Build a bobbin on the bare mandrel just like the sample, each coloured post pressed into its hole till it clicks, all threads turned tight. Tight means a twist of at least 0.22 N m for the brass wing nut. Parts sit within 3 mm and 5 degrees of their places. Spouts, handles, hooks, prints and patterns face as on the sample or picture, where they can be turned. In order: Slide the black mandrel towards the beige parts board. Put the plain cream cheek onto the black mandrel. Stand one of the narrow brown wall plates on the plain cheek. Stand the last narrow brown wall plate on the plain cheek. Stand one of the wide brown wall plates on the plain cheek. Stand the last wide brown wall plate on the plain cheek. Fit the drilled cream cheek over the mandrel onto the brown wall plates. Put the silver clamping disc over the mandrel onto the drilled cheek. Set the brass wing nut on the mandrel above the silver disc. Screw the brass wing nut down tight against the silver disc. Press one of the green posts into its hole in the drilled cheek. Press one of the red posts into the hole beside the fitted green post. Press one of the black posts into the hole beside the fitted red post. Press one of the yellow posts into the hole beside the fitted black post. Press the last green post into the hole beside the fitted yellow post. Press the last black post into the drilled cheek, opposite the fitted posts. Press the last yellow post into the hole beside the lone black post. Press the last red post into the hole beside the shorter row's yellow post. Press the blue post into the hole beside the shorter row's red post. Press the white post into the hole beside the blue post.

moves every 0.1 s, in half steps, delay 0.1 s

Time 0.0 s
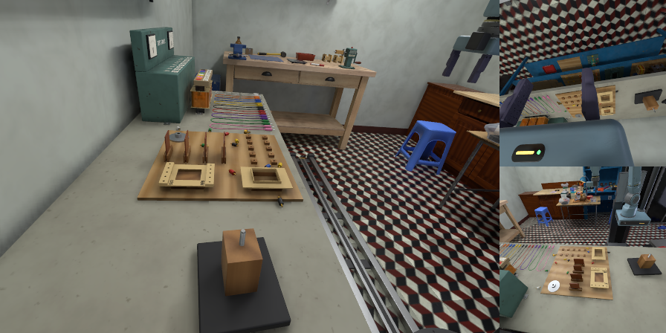C530 R639519407500600500509500400072e673442337

hold
R488504492499508503500
R470512477498520505500
R447522460495536510500
R424528445493550515500
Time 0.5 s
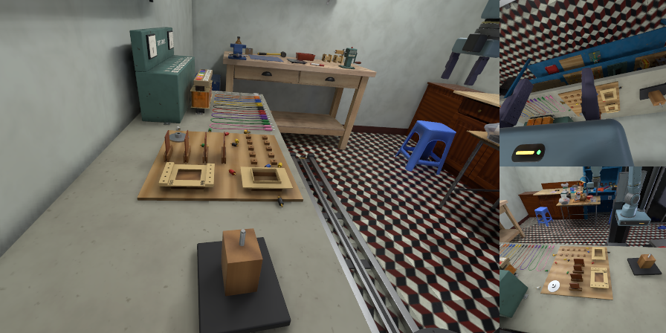C530 R634521403497600499497499400072e672442337

R409534433490560519500
R400538426486566520500
R400538426484566519500
R400538426480566520500
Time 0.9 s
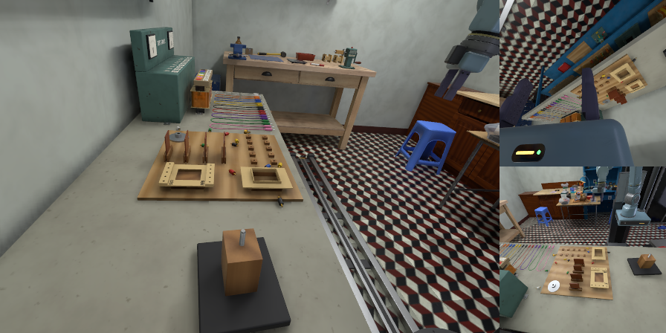C530 R614529389482598495454487412072e670442334

R401536428477566519500
R400536426475566518500
R398538427472564517500
R401538428470562516500
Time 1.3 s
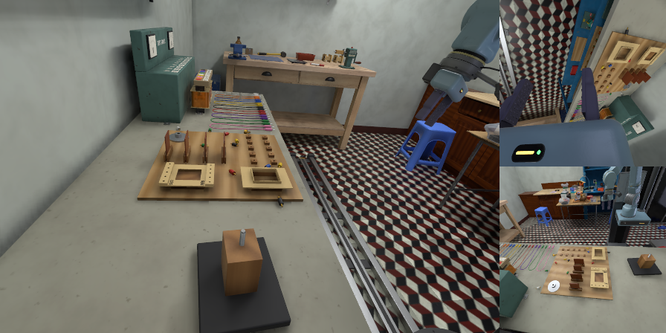C530 R592537372465593491421466449072e663443334

R401536428468560516500
R397536425465560515500
R403534429463556514500
R410532435464552513500
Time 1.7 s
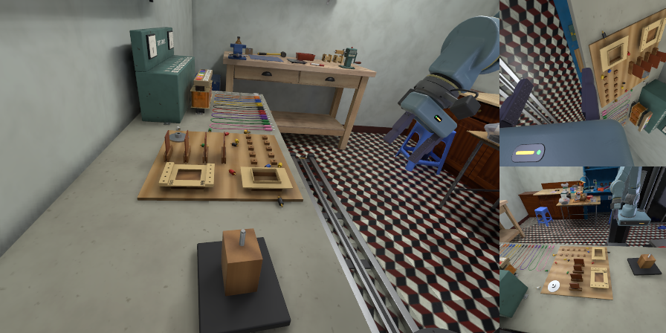C530 R570545356450586488414450499072e652446335

R424528445468544512500
R444520459476530509500e469520526
R461512476483520506500e479516525
R470508481487516505500e484516525
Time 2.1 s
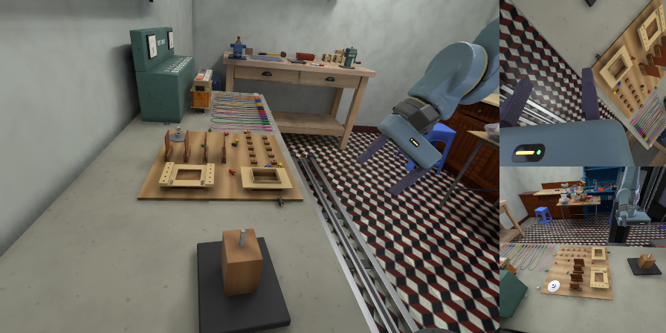C530 R555551345440579486422448535072e642451339

R468510478487514505500e486518531
R469510480485514506500e485520533
R471510479484516504500
R465512475482518504500
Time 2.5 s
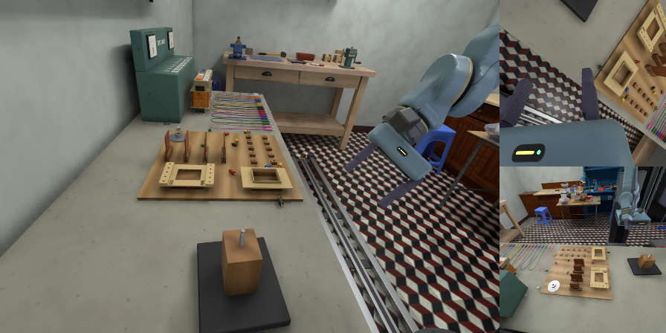C530 R549553340436575485429450549072e638455345

R453516466479522506500
R445518461475526507500
R444520459470528507500
R427524448460534508500
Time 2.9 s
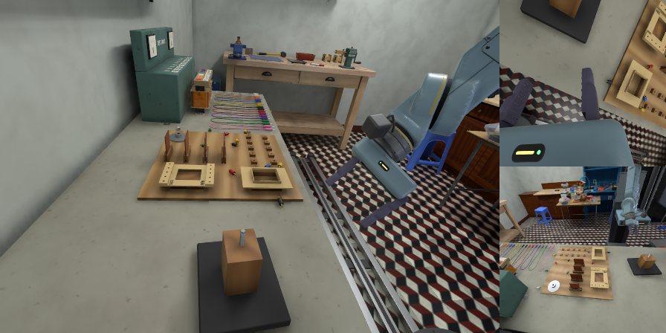C530 R538557332430570484441458569072e629459339

R412530437450540510500
R408534430448540511500
R414530436450536510500
R435522452460526508500
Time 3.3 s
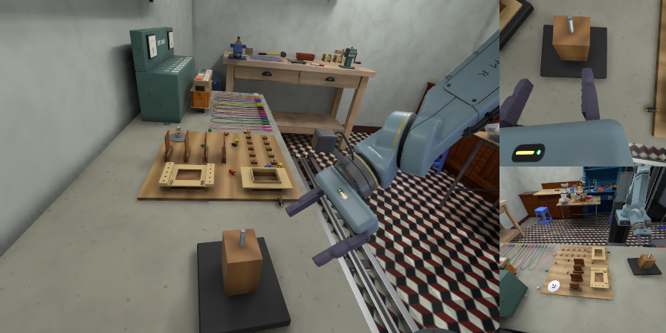C530 R520564319421559482467484593072e614469329

R456516467472518506500
R479506482486510503500
R493502494
hold
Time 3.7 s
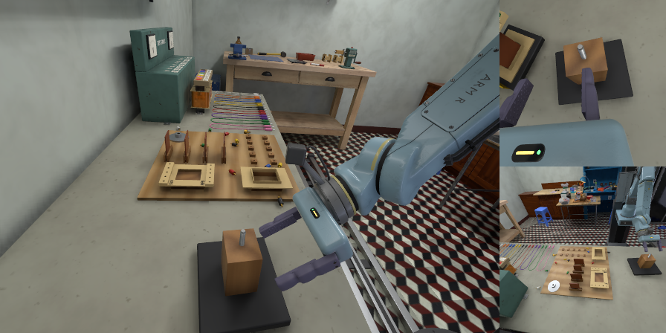C530 R511566312417553482479500598072e606477325

hold
hold
B500492500
B500480500
B500473500
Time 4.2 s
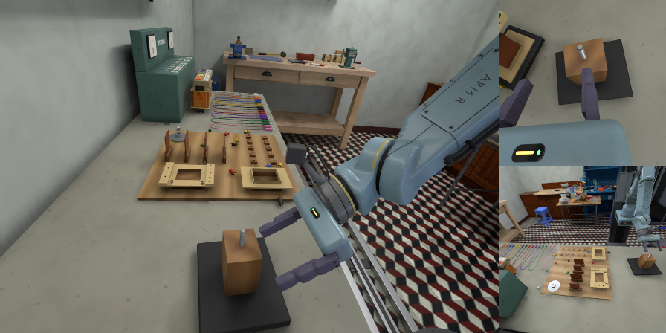C530 R511566313417553482479500598072e606477326

B500477500
B500489500
hold
hold
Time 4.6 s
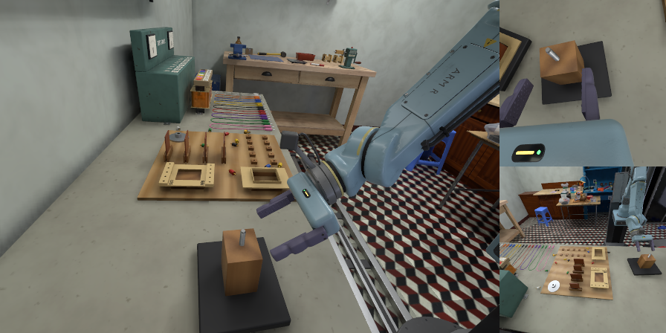C530 R510566323417553482479500598072e605477335

hold
hold
hold
R500510500
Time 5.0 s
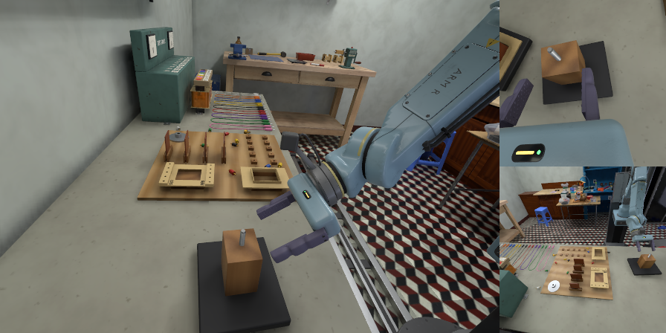C530 R511566322417553482479500598072e605477334

R500522500
R500524500
R501520502
R501512502
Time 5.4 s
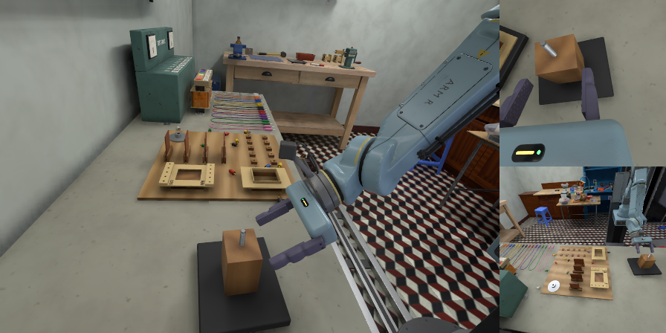C530 R511570322417553482479500598072e603479334

hold
hold
hold
R485514495
R472528489
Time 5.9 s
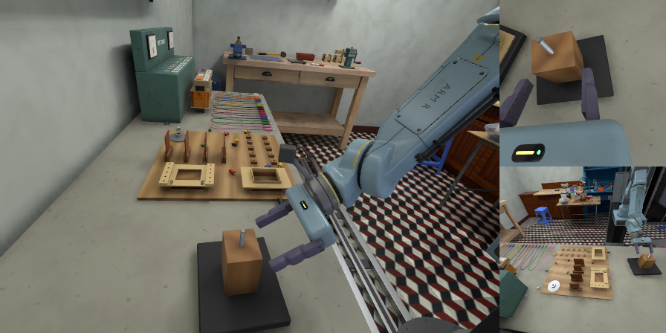C530 R511572322417553482479500598072e602480334

R469534486
R472528487
R473524491
R476520492
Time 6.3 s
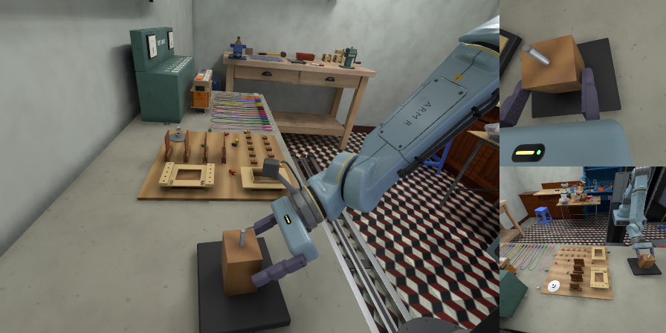C530 R504578320417553482478500598072e597487332

R485510495
hold
R500500500
R502500499500500500460
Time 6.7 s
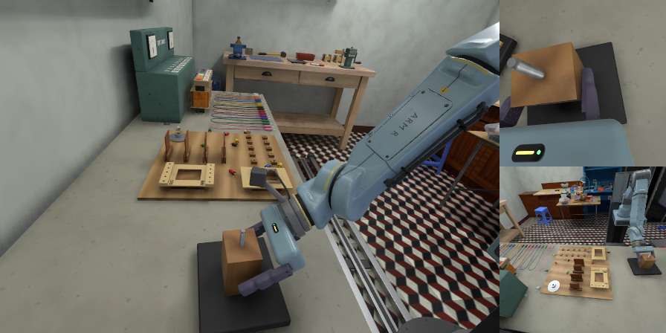C530 R501580319417553482479500598072e595490331

R500500500500500500460
R500500500500500500460
R500500500500500500460
R500500500500500500490
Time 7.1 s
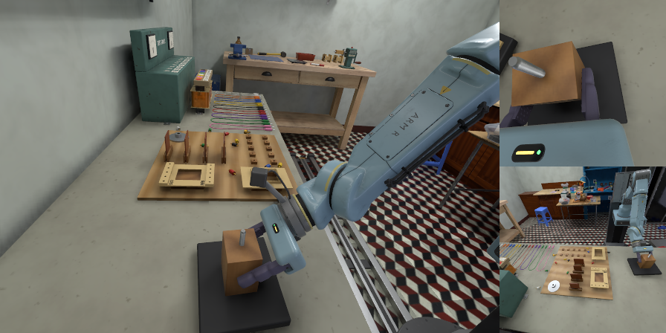C530 R501580318417553482479500598060e595490331

R500500500500500500490
R500500500500500500490
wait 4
R505502507500486500500
R509502514500472500500
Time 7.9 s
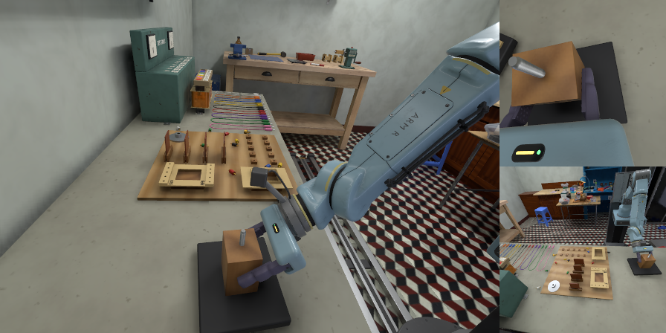C530 R501580318417553482479500598060e595490331

R514504520499462498500e511522628
R517504523499458498500e517534649
R516502526500464500500
R513500525500472500500
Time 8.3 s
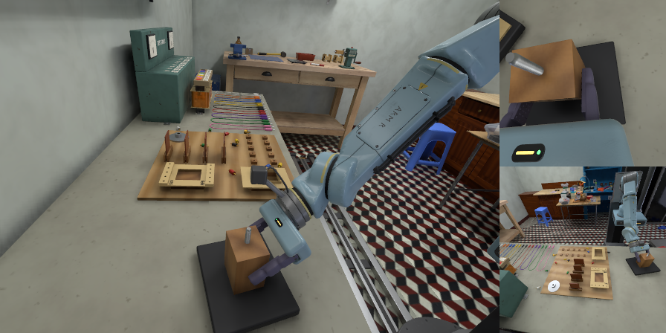C530 R503581320423553465459500591061e596494350

R511500524499476498500e520540593
R509498524500478500500e516534573
R509496524500478500500e511518541
R510496522500478500500
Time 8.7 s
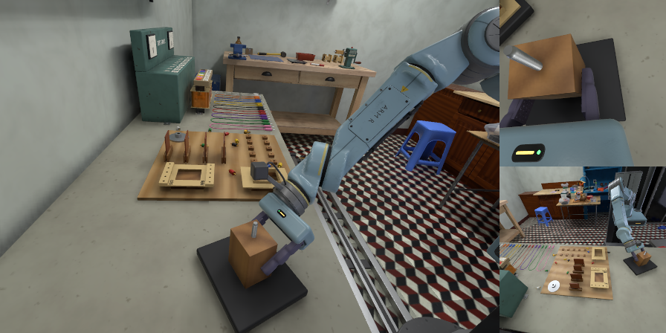C530 R504581323430553452443500582061e600501367

R508496516
R503496509500496500512
hold
R502496506499500498500
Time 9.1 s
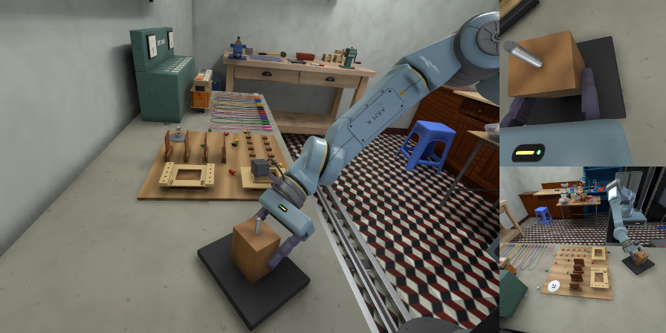C530 R505581324434553447437499578060e600502368

hold
hold
R498500501
R497500503
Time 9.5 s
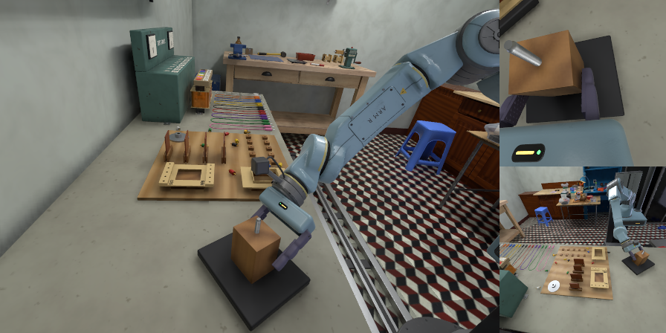C530 R506581325434554447437500578072e600501368

R497500503
hold
hold
R510486511
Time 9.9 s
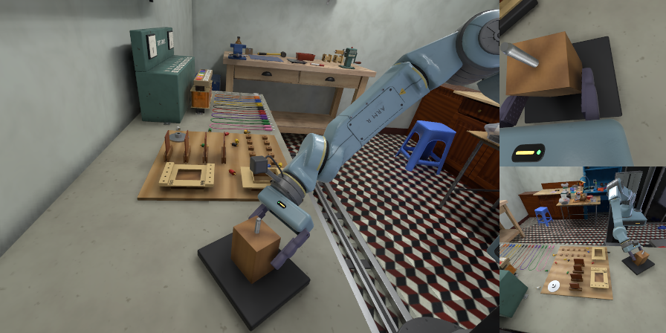C530 R505580326435553447437500578072e600501367

R524470523
R533458537
R534460547500504500500
R527474567500512500500
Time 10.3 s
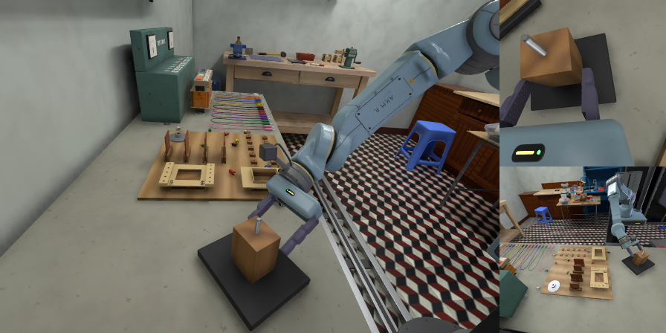C530 R509575330434553447437500578072e604495370

R517492585501520497500
R509504605502528495500
R509506616502532495500e531496538
R511508626502534495500e529500538
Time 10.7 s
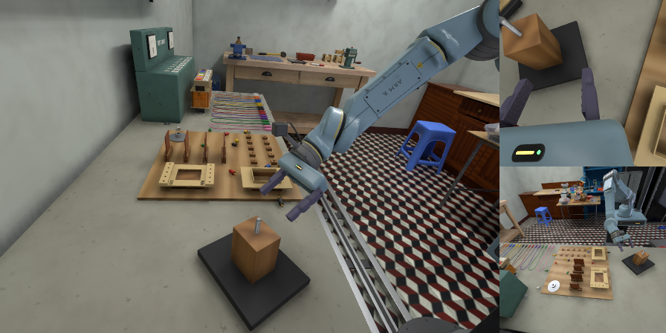C530 R514572348429555457449500586072e612490376

R511508626502534495500e526500531
R512508624502534493500e522500524
R512508617502532493500e516502520
R509506599502526495500
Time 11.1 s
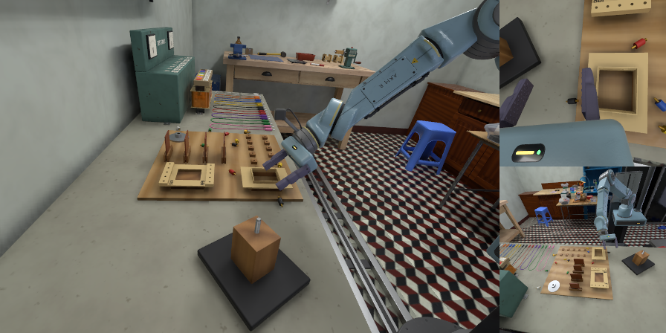C530 R516574376423559477473501596072e618490383

R508508580500522496500
R502514546501514497500
R501520521
R500514506
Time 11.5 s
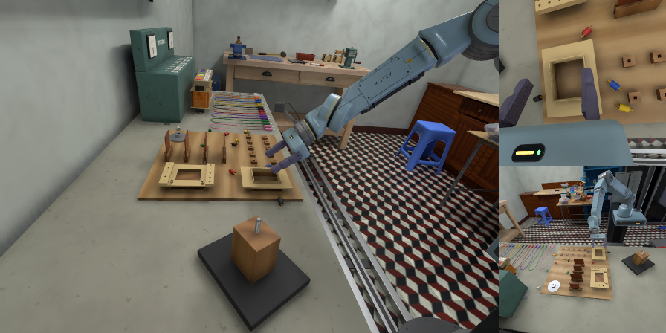C530 R518576394422562490488501599072e619492386

hold
hold
R499518498
R501534497
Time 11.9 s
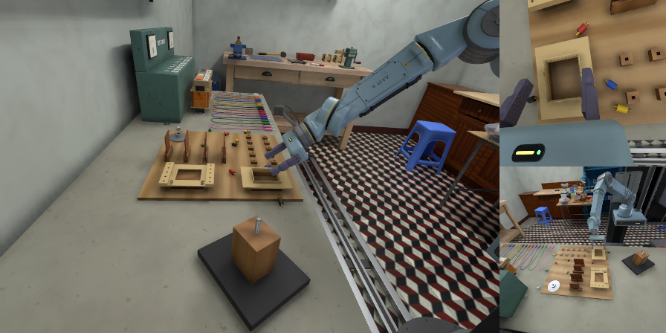C530 R518578394422562491489500599072e619493387

R501536497
R501526497
R500514496
R500504496
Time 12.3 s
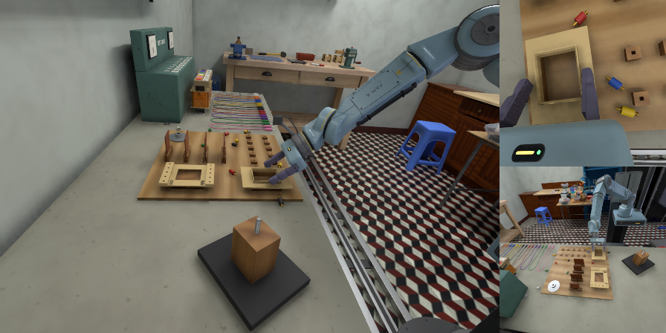C530 R518585394422562491489500599072e617497388

hold
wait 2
R500498500500500500460
R500500500500500500460
R500500500500500500460
